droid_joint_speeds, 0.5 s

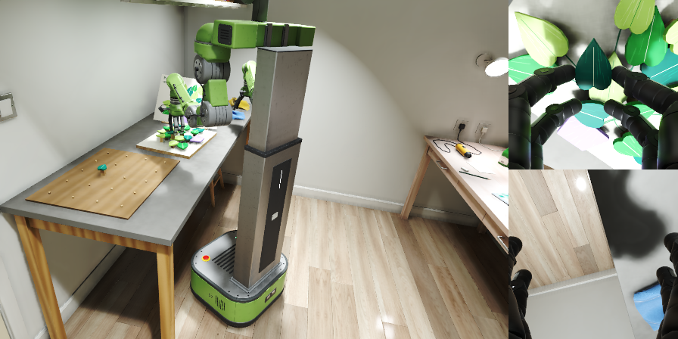R joints 35 -19 82 53 112 157 63, 410 -430 135, 0 1 -100, 97 24 0, 126, tips 18 -74 147, 18 74 147, -18 74 147, -18 -74 147. L joints -19 -19 75 54 123 144 -58, 464 66 90, -1 0 -100, 94 -34 -1, 31, tips 18 24 147, 18 -24 147, -18 -19 145, -18 19 145. Torso joints 702. Base. Camera -820 1069 714, 53 -72 -45, -77 -63 10

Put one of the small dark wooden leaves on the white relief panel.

[0.00, 0.00, 0.00, 0.00, 0.00, 0.00, 0.00, 0.00, 0.000, 0.000, 0.000, 0.000, 0.000, 0.000, 0.000, 0.000, 0.000, 0.000, 0.000, 0.000, -0.01, 0.01, -0.03, 0.01, 0.02, -0.03, 0.02, 0.87, 0.000, 0.000, 0.000, 0.000, 0.000, 0.000, 0.000, 0.000, 0.000, 0.000, 0.000, 0.000, 0.000, 0.000, 0.000, 0.000]
